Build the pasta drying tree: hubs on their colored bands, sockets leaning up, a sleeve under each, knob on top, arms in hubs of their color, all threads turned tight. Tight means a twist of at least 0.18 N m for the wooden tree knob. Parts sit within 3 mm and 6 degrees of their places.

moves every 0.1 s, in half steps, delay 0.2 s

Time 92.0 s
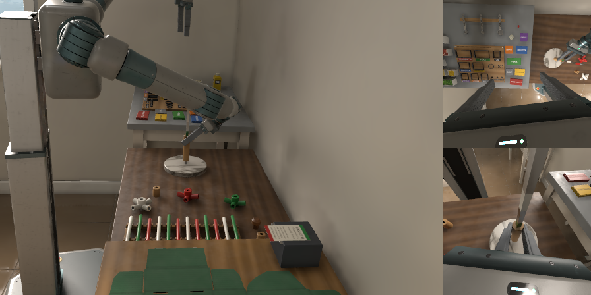C522 R472670671431570516524500597026e493595582 L460564757500600500529500404128e376512763

hold
hold
hold
hold
R498498498
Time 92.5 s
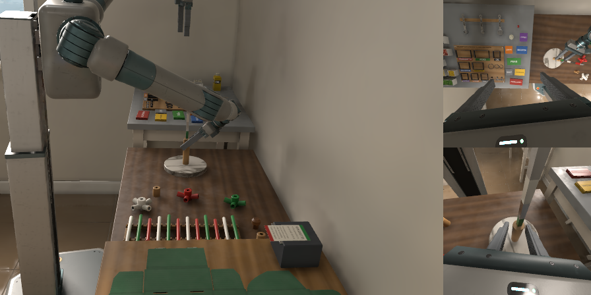C522 R472672671431571516523500597046e492596583 L460564757500600500529500404128e376512763

hold
R498498500
hold
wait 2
R511486495
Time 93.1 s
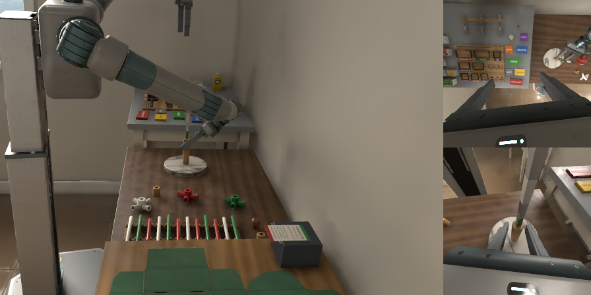C522 R472672671431571516524500597046e492596583 L460564757500600500529500404128e376512763

R527472489
R550460480
R567458468500504500500
R585470451500516496500e529474454
R595486436497530492500e534478417
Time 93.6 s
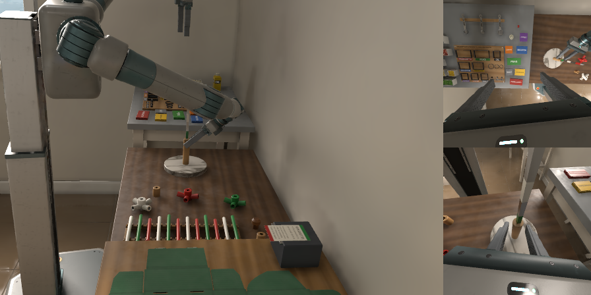C522 R478667669431571516524500597046e495592581 L460564757500600500529500404128e376512763

R601500415494550487500e538482364
R603504399492566483514e534482331
R594506380490574483500e523472310
R579508370488576483500e509464312
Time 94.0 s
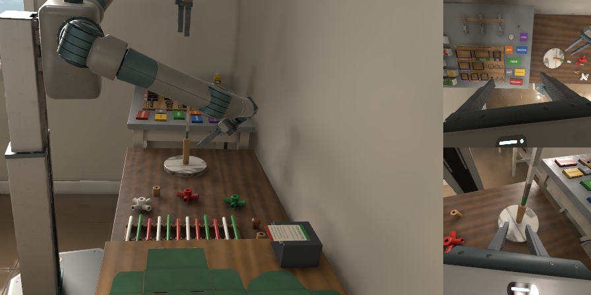C522 R496665657441575529545501589046e502588558 L460564757500600500529500404128e376512763

R562506362486578486500e496458317
R551506355484578488500e486452332
R544506350481578490500
R540506346479578492500
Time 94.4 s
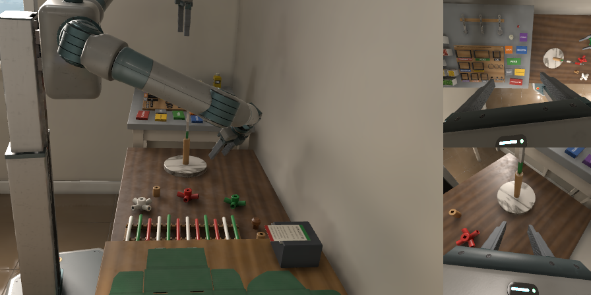C522 R511667633469584545582500557060e502580523 L460564757500600500529500404128e376512763

R538506346479576494500
R538508346480574498500
R534510361482566500500e462476416
R528516380484554502500e468484437
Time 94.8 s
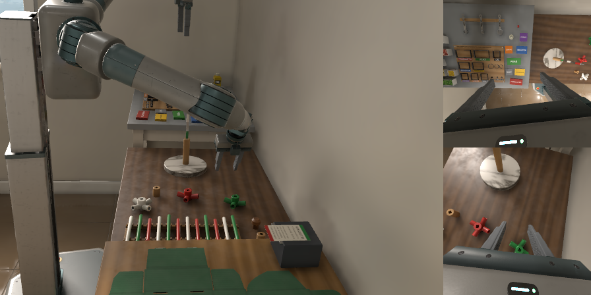C522 R518668605495590543599500512060e495572499 L460564757500600500529500404128e376512763

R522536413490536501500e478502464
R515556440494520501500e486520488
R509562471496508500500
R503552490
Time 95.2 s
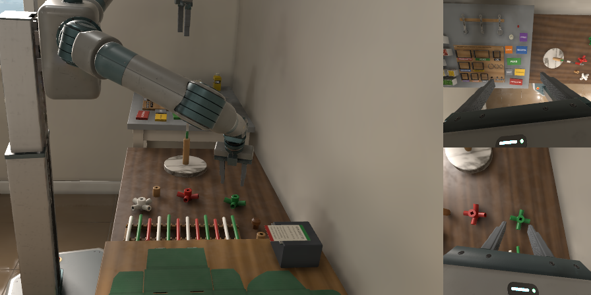C522 R523673584507593535598500480060e490572490 L460563757500600500529500404128e376512763

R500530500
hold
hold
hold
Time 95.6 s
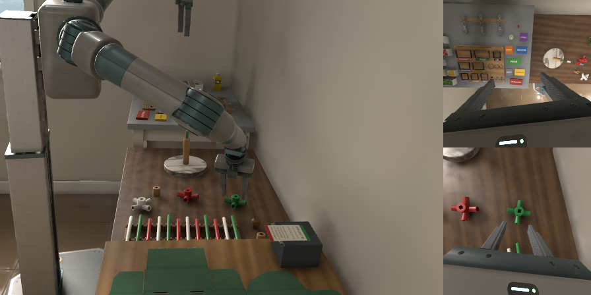C522 R524681582507594533598500478060e490575492 L460564757500600500529500404128e376512763

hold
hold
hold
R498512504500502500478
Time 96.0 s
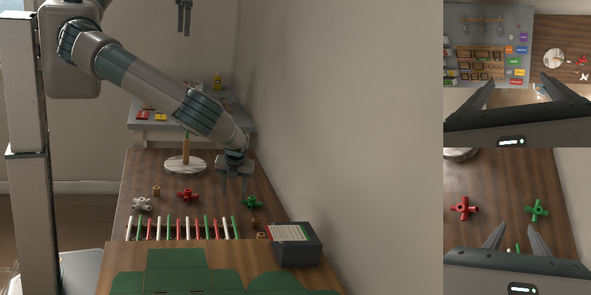C522 R524681582507594533598500478060e490575492 L460564757500600500529500404128e376512763

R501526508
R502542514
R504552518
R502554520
